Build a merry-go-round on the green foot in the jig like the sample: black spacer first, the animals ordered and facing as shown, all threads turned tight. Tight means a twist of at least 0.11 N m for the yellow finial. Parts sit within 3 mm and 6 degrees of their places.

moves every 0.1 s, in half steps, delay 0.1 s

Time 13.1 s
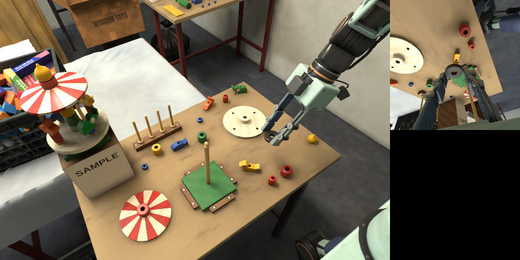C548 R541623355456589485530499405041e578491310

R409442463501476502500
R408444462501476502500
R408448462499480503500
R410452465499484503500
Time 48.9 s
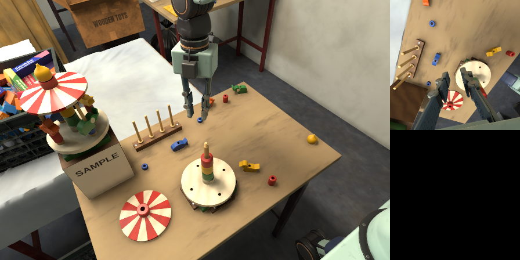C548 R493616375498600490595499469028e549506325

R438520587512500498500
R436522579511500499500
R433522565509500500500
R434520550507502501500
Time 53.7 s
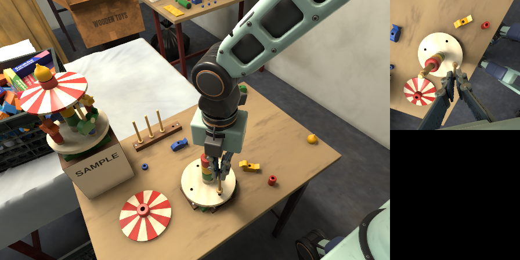C548 R507624326501600499595499469007e560490297

R501526502
R501522502
R500514500
hold
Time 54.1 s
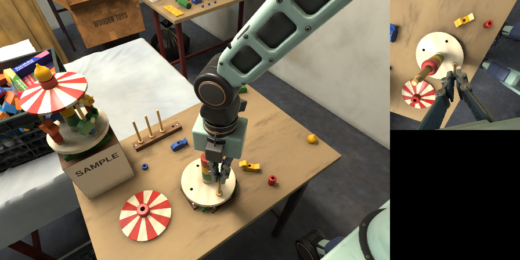C548 R507629326500600499595499469007e557491299

hold
hold
R500498500499500498515
hold
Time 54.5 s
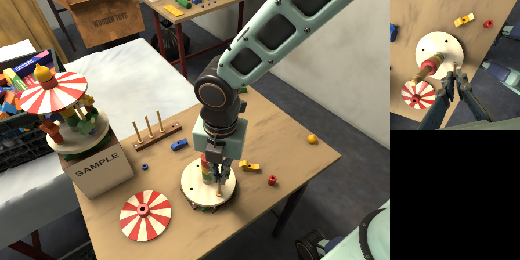C548 R507628326501600499595499469007e557491299

hold
R500498500
R500486500
R500472500
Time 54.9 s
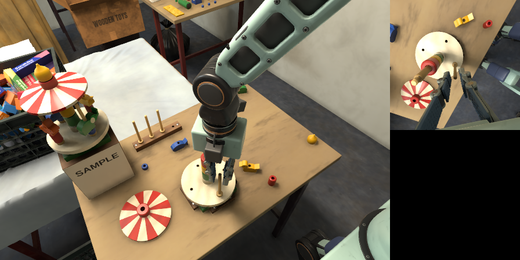C548 R507627326501600499595499469022e558491299

R498462501
R493458499
R471460502
R450466505500500500506
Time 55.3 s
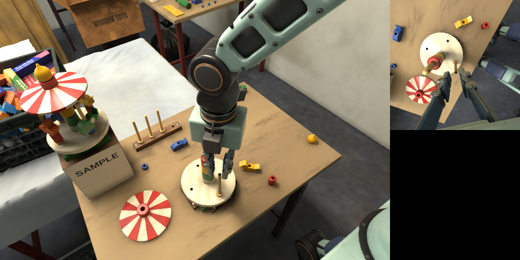C548 R505618326501600499595499469022e561489295

R429476521
R418480538
R424490558
R434496575
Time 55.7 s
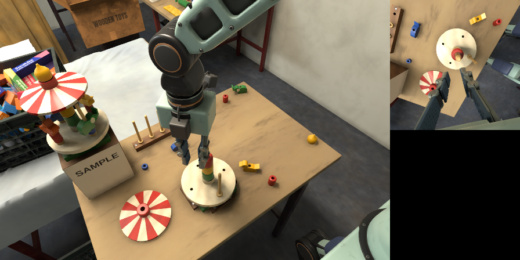C548 R489614333501600499595498469028e553493302

R445504587e452536549
R453508592
R459510591
R464510595
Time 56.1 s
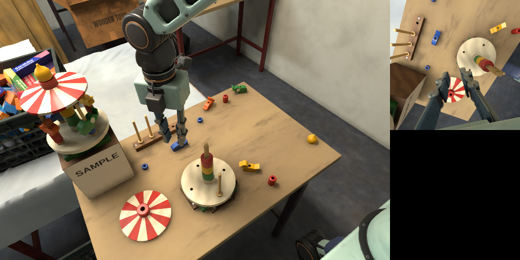C548 R478615353502600499595498469028e543502314

R466514596
R466516596
R465518595
R463518591
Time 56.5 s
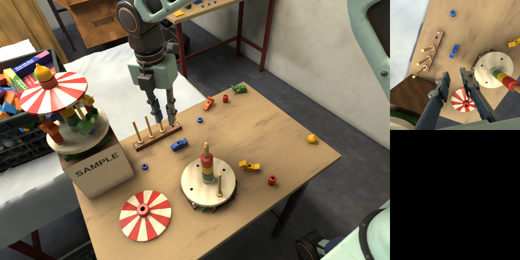C548 R470619373501600498595498469028e535515326

R461520583
R464518570
R471514550
R478512535
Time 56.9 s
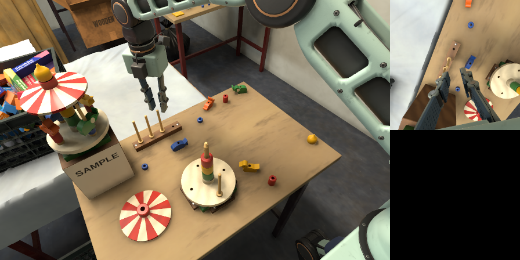C548 R463623388501600498595498469028e528530335

R488506516
R496502505
hold
R500500500
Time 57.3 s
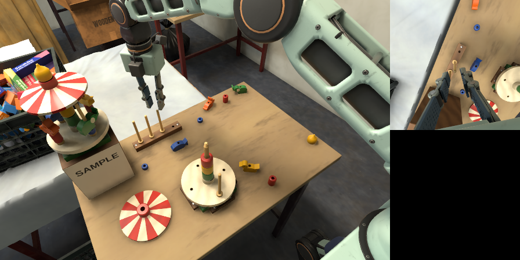C548 R461624390501600499595499469028e526533336

R500502500
R500510500500498500500
R500522500
R500534500
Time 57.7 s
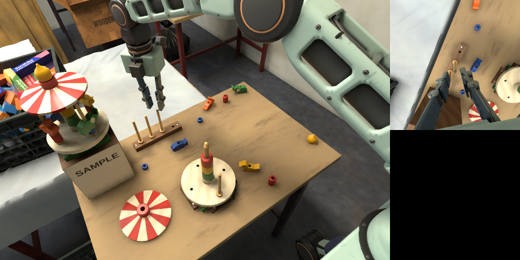C548 R461626390501600499595499470028e526534336

R500538500
R500532500
R500524500
R500516500
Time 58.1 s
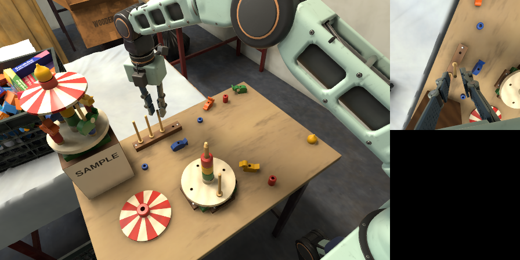C548 R461633390501600499595499470028e525536337

R500510500500500500472
hold
R500502500
hold
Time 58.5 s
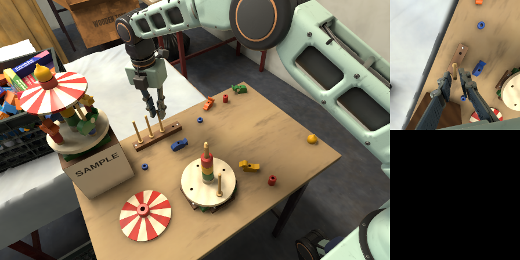C548 R462634390501600499595499470009e525537337

hold
hold
hold
hold
